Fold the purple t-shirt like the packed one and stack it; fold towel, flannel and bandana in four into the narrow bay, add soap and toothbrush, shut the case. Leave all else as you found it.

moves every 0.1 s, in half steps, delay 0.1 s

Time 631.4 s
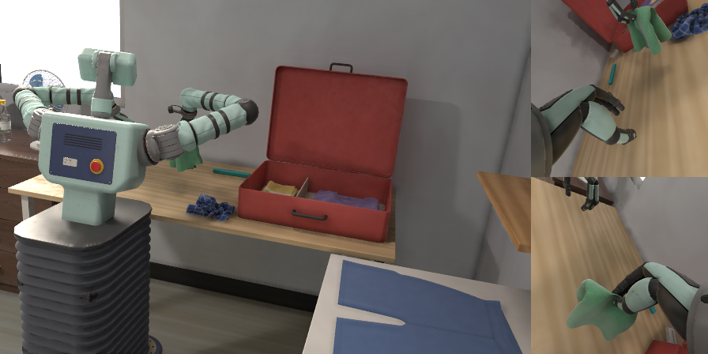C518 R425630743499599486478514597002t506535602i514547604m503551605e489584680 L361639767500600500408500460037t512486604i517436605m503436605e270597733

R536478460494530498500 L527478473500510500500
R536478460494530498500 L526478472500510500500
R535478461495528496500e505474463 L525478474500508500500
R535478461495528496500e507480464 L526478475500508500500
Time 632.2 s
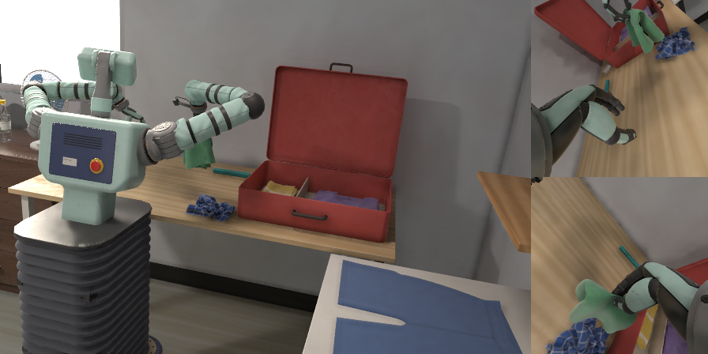C518 R441622727494598481523520595001t505535602i514546604m503551605e493575662 L373631756500600500404500472037t512486604i517436605m503436605e278593737

L498498499
hold
hold
hold
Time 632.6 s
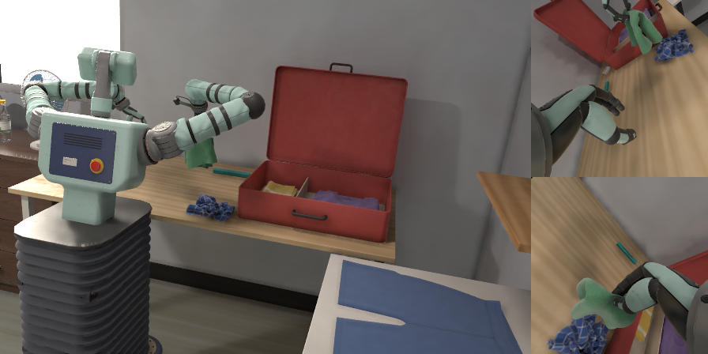C518 R442621726494598480525520595001t505535602i514546604m503551605e493575661 L373631756500600500404500473037t512486604i517436605m503436605e279593737

hold
R498496499
hold
hold
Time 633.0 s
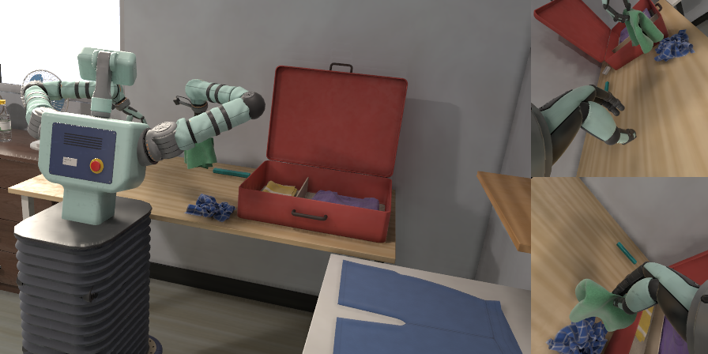C518 R442621726494598480525520595001t505535602i514546604m503551605e493575661 L373631756500600500404500473037t512486604i517436605m503436605e279593737

hold
hold
B498495500
B494486500
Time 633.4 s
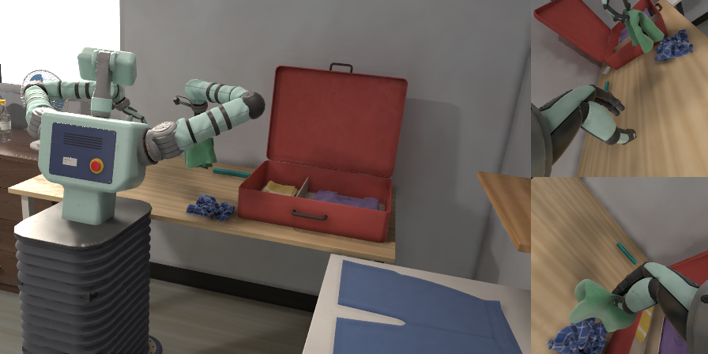C518 R441621726495598480525521595001t505535602i514546604m503551605e493575661 L373631756500600500404500473037t512486604i517436605m503436605e279593737

L505494494500502500500 B489476500
B485467500
B482459500
B479453500
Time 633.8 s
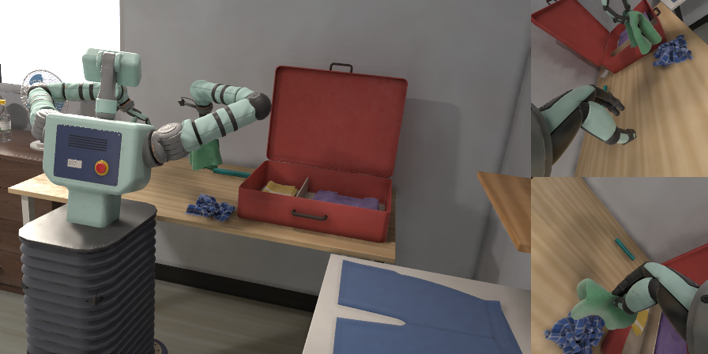C518 R449621720495598480525521595001t505535602i514546604m503551605e502575654 L381631749500600499404500474037t512486604i517436605m503436605e287593730

B476447501
B475443501
L500498497 B474441500
B473440500
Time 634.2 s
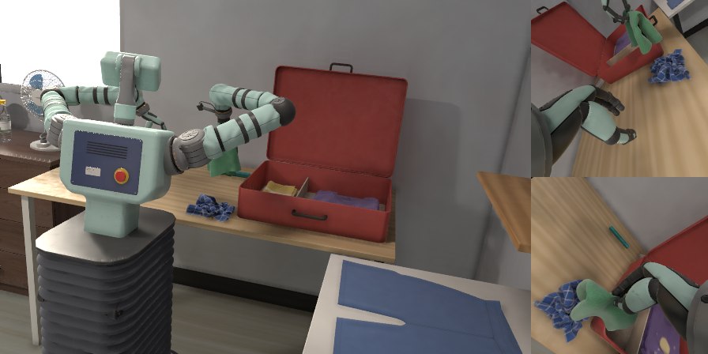C518 R469621704495598480525521595001t505535602i514546604m503551605e521575639 L401631733500600500404500473037t512486604i517436605m503436605e306593715

B474441500
B475444500
B477448500
B480454500
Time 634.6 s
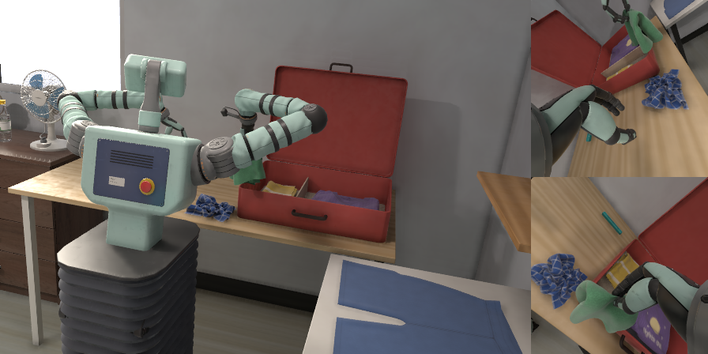C518 R492621686494598480525520595001t505535602i514546604m503551605e543575621 L424631715500600500404500473037t512486604i517436605m503436605e328593697

B483462500
B486470500
B491479500
B495489500
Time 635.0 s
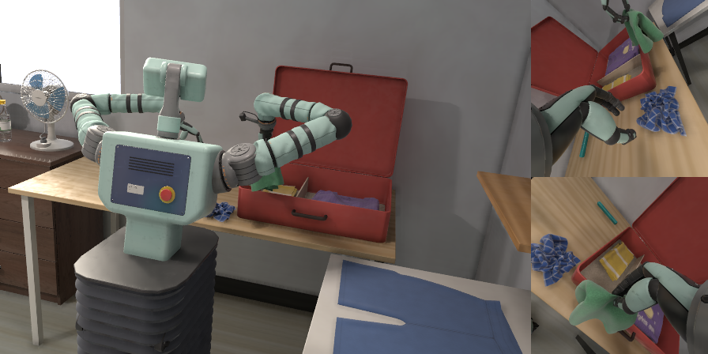C518 R507621674494598480524520595001t505535602i514546604m503551605e558575610 L439631703500600500404500473037t512486604i517436605m503436605e343593685

hold
hold
hold
hold
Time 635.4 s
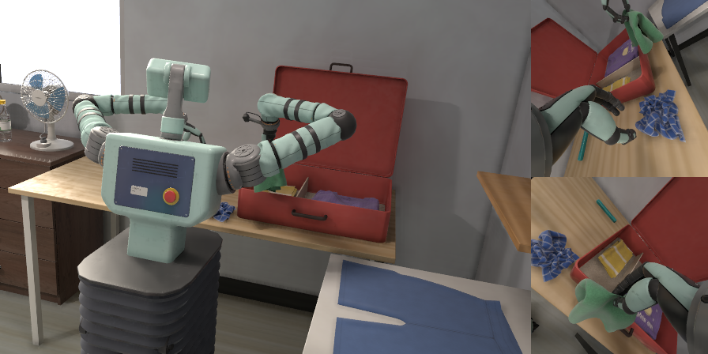C518 R509621672495598480525521595001t505535602i514546604m503551605e561575608 L440631702500600500404500473037t512486604i517436605m503436605e346593683

hold
hold
hold
hold
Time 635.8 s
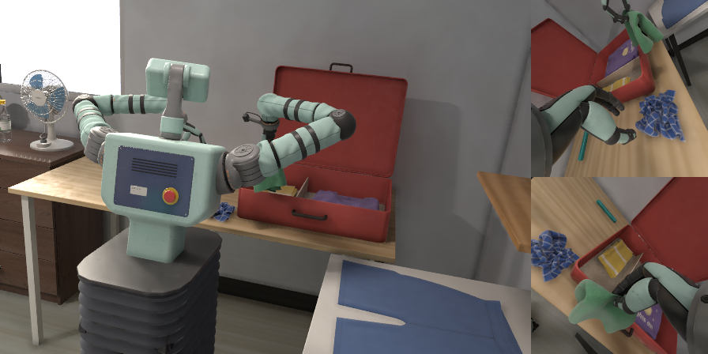C518 R509621672494598480525520595001t505535602i514546604m503551605e561575607 L441631701500600500404500473037t512486604i517436605m503436605e346593683

hold
hold
hold
hold
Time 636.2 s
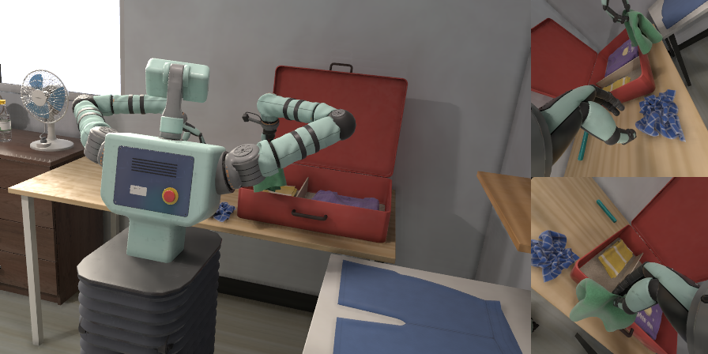C518 R509621672495598480525521595001t505535602i514546604m503551605e561575607 L440631702500600500404500473037t512486604i517436605m503436605e346593683

hold
hold
hold
hold
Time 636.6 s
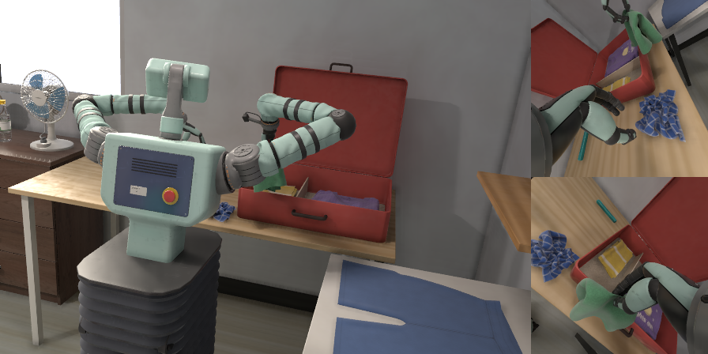C518 R509621672495598480525520595001t505535602i514546604m503551605e561575607 L440631702500600500404500473037t512486604i517436605m503436605e346593683

hold
hold
hold
hold
hold
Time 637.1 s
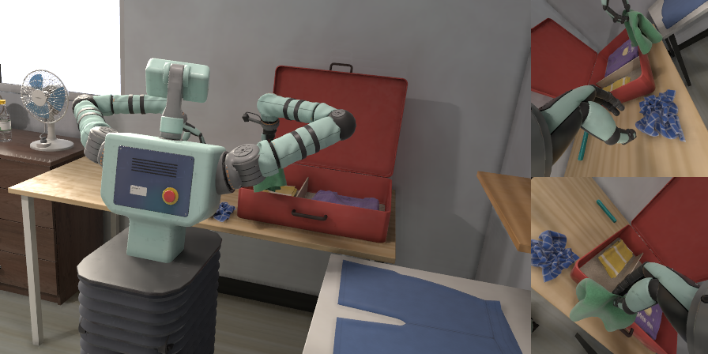C518 R509621672495598480525520595001t505535602i514546604m503551605e561575607 L440631702500600500404500473037t512486604i517436605m503436605e346593683

hold
R497516495497502500500
R493534489497506500500
R493542489496506502500
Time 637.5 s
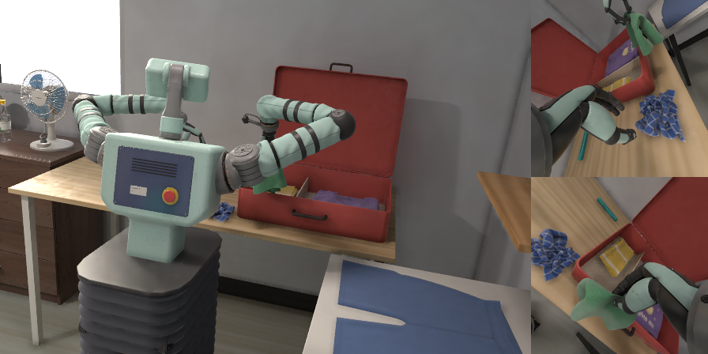C518 R508624672494598479526522594001t505535602i514546604m503551605e561575608 L440631702500600500404500473037t512486604i517436605m503436605e346593683

R493542489494506501500
R493542489494506501500
R493540489496506502500
R495536493
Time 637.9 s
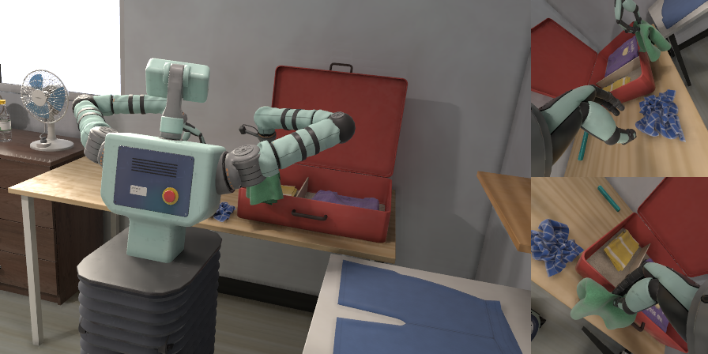C518 R507634670492597476530525592001t505535602i515545604m503551605e561578610 L440631702500600500404500473037t512486604i517436605m503436605e346593683

R497534500500502500500
R500534503
R500532503500502500500
R500532503
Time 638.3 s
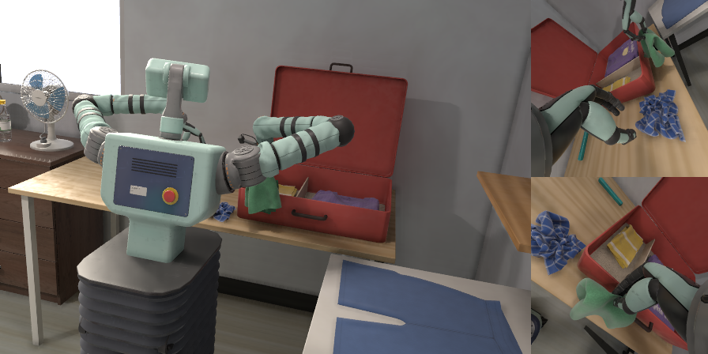C518 R507642670492597475531526591001t505535602i515545603m503551605e561581613 L440631702500600500404500473037t512486604i517436605m503436605e346593683

R501530506
R504518517
R507506529
R506502534
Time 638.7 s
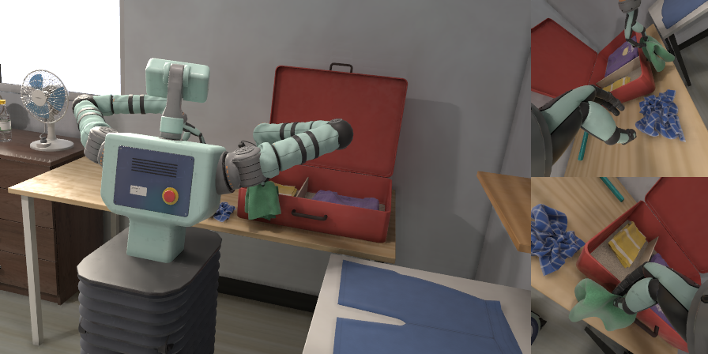C518 R508648673492596475532526591001t505535602i515545603m503551605e561584616 L440631702500600500404500473037t512486604i517436605m503436605e346593683

R508502535
R509500533501498498500
R509500533
R509502533502498501500
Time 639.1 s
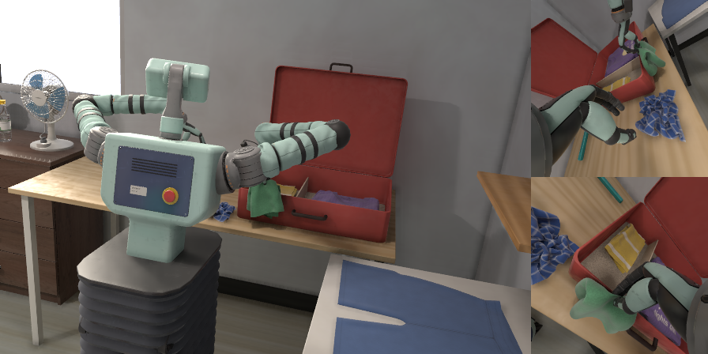C518 R509649681492596475531526591001t505535602i515545603m503551605e560586620 L440631702500600500404500473037t512486604i517436605m503436605e346593683

R509502533
R509500533
R508500535501498498500
R508502535
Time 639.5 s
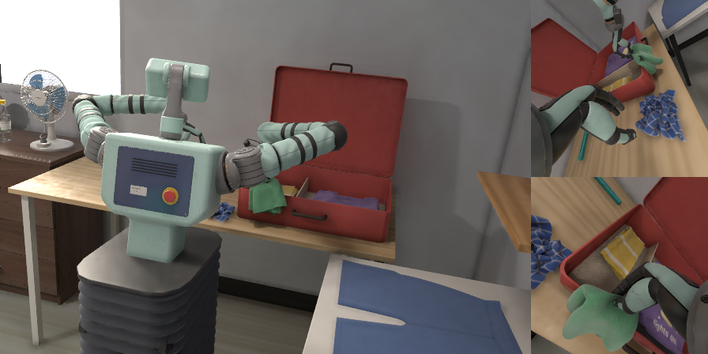C518 R512650689492596475530527592001t505535602i515545603m503551605e559588624 L440631702500600500404500473037t512486604i517436605m503436605e346593683

R507504532
R507508529503498500500
R507512526503496500500
R508516525500496500500
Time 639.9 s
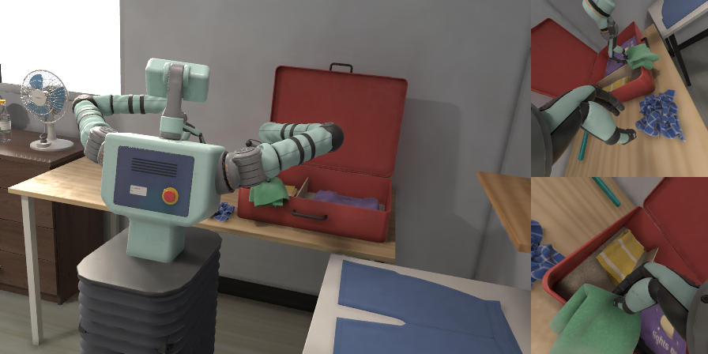C518 R513652697493597475528526592001t505535602i515545603m503551605e557590628 L440631702500600500404500473037t512486604i517436605m503436605e346593683

R505518525
R505516525503498500500
R506516524503496500500
R506516524500496500500
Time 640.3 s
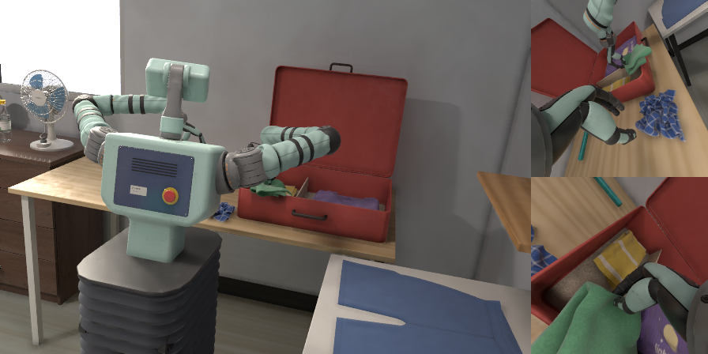C518 R515657703493597475526526593001t505535602i515545603m503551605e556593632 L440631702500600500404500473037t512486604i517436605m503436605e346593683

R506514524500496500500
R504508514
hold
hold
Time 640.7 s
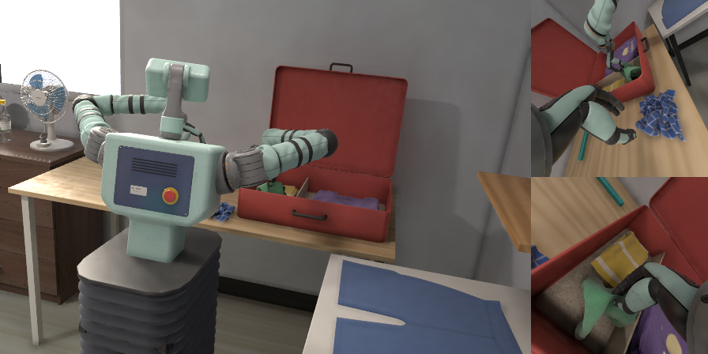C518 R516660707493596474524527593001t505535602i515545603m503551605e554596635 L440631702500600500404500473037t512486604i517436605m503436605e346593683

hold
hold
hold
hold
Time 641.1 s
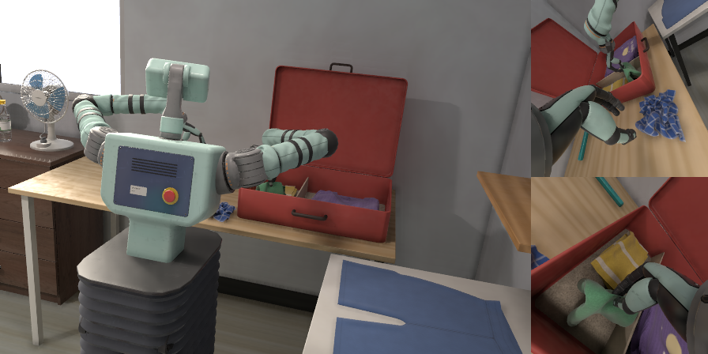C518 R516660707494597475524526593001t505535602i515545603m503551605e554596635 L440631702500600500404500473037t512486604i517436605m503436605e346593683

hold
hold
hold
hold
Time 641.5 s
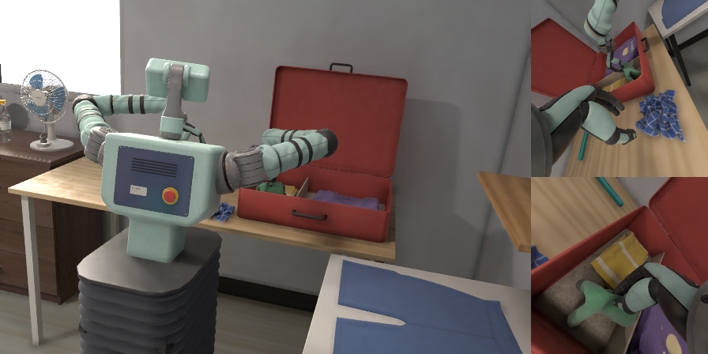C518 R516660707494597475524526593001t505535602i515545603m503551605e554596635 L440631702500600500404500473037t512486604i517436605m503436605e346593683

hold
hold
hold
hold
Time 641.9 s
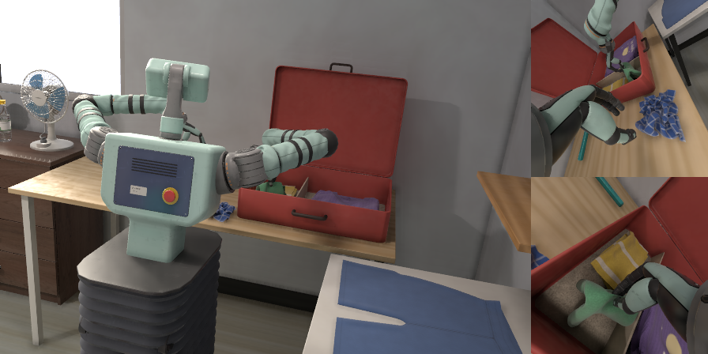C518 R516660707494597475524526593001t505535602i515545603m503551605e554596635 L440631702500600500404500473037t512486604i517436605m503436605e346593683

hold
hold
hold
hold
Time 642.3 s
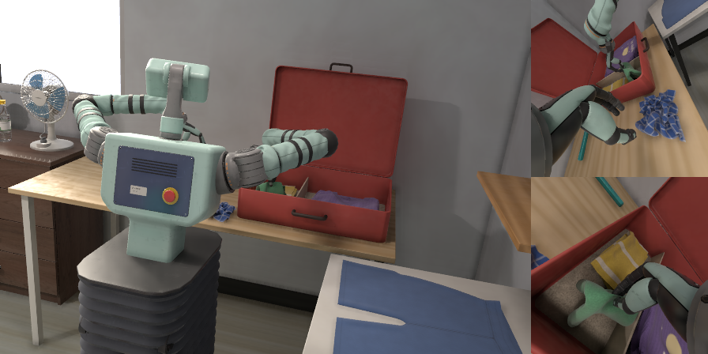C518 R516660707494597475524526593001t505535602i515545603m503551605e554596635 L440631702500600500404500473037t512486604i517436605m503436605e346593683

hold
hold
hold
hold
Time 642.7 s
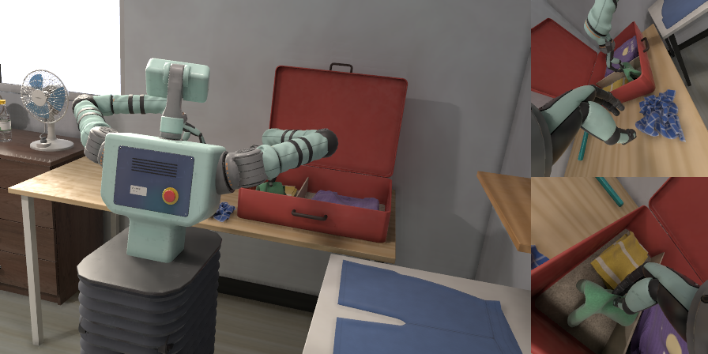C518 R516660707494597475524526593001t505535602i515545603m503551605e554596635 L440631702500600500404500473037t512486604i517436605m503436605e346593683

hold
hold
hold
R498490490
R497484485
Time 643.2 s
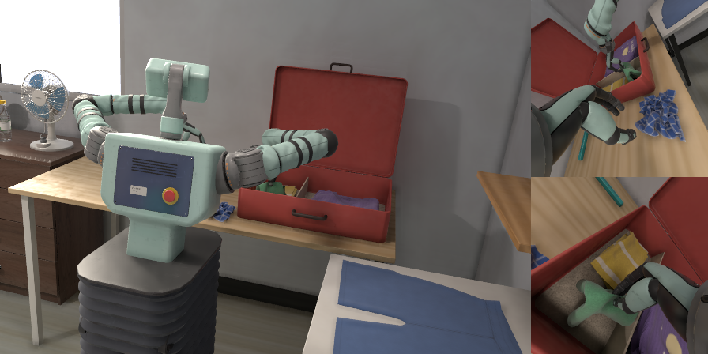C518 R516659707494597475524526593001t505535602i515545603m503551605e554596635 L440631702500600500404500473037t512486604i517436605m503436605e346593683

R496482483
R497482482
R495482481
R494482482501502498500
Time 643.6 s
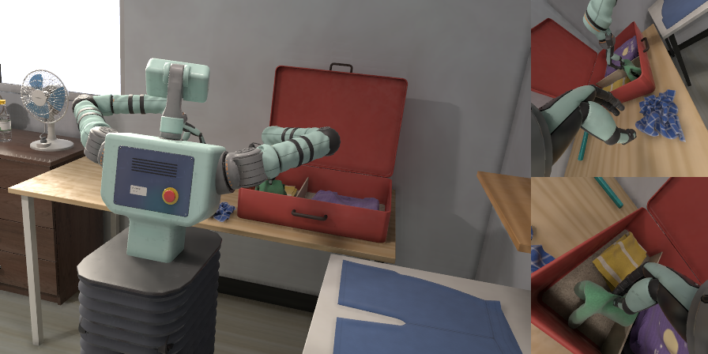C518 R515656703494597475524526594001t505535602i515545603m503551605e555594632 L440631702500600500404500473037t512486604i517436605m503436605e346593683

R494488479e502490494
R494496476500500500500e502492494
R495498475e506498489
R495498475e504498493
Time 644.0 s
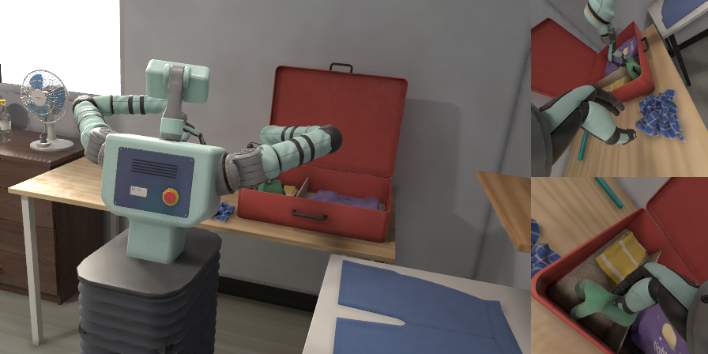C518 R514655699494597476525525594001t505535602i515545603m503551605e557592630 L440631702500600500404500473037t512486604i517436605m503436605e346594683

R492500472e504496493
R492502475
R498506490
R500516503
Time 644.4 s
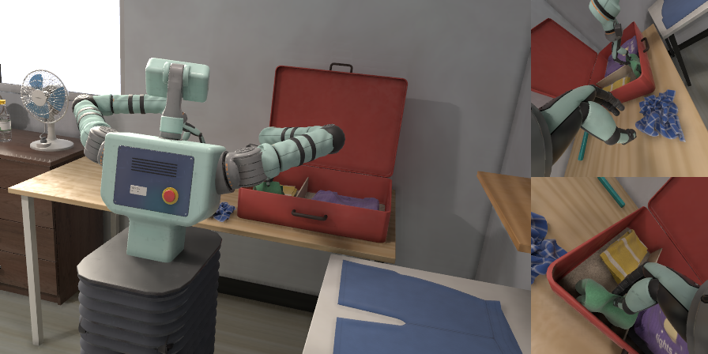C518 R513656694494597476525525594001t505535602i515545603m503551605e558591627 L440631702500600500404500473037t512486604i517436605m503436605e346593683

R502518507
R502518507
R503512513
R505506519499500502500
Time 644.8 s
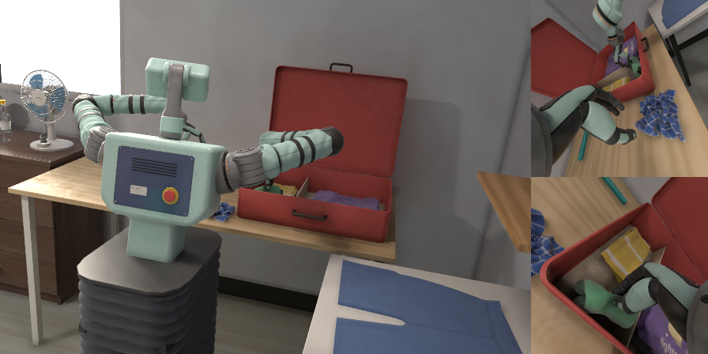C518 R513660696494597475525526593001t505535602i515545603m503551605e558593629 L440631702500600500404500473037t512486604i517436605m503436605e346593683

R505504522
R505506522
R506506521498500499500
R506504521
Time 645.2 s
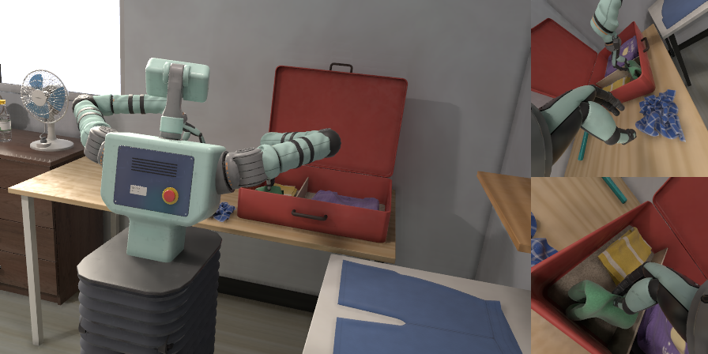C518 R515662702493596474525527593001t505535602i515545603m503551605e556595632 L440631702500600500404500473037t512486604i517436605m503436605e346593683

R505504522500500500500
R508504522499500502500
R506504521
R505506522
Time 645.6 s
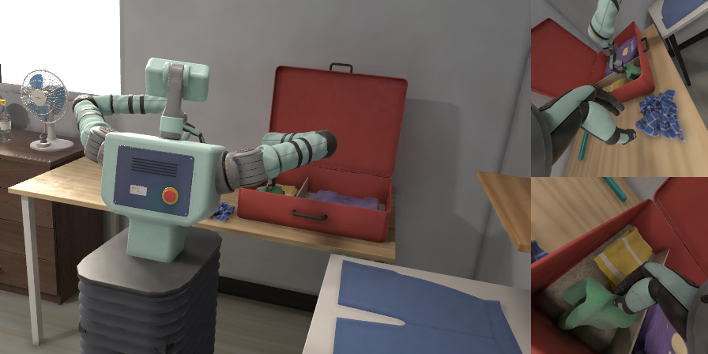C518 R516664707493596472524529593001t505535602i515545603m503551605e554597635 L440631702500600500404500473037t512486604i517436605m503436605e346593683

R505510522498500499500
R506514521497500500500
R505516519
R505516519499500502500
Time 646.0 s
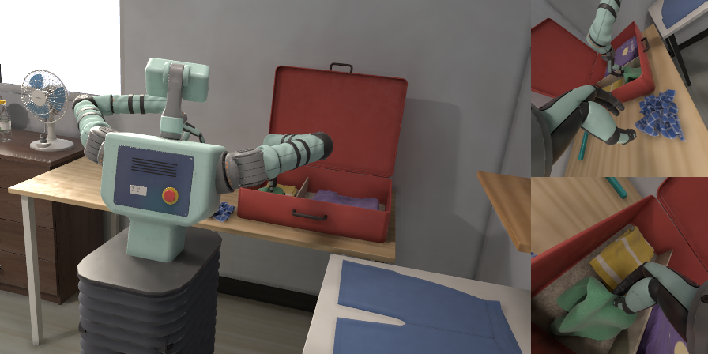C518 R518667712492595470524531592001t505535602i515545603m503551605e551600639 L440631702500600500404500473037t512486604i517436605m503436605e346593683

R505516519497500500500
R506516518497500500500
R505516519497500500500
R505516519
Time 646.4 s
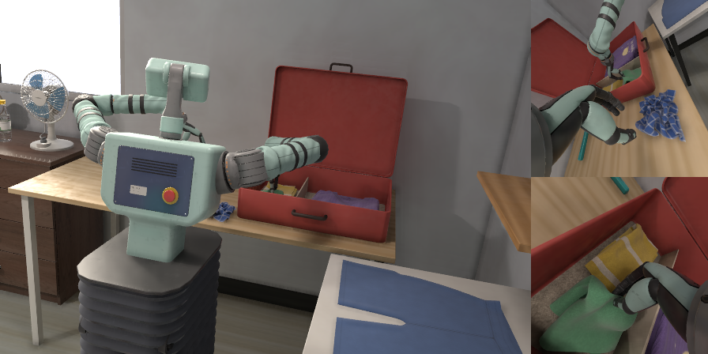C518 R519671717491594468524533591001t505535602i515545603m503551605e548604642 L440631702500600500404500473037t512486604i517436605m503436605e346593683

R506516515497500500500
R504514511
R502514510
R502514507497500500500
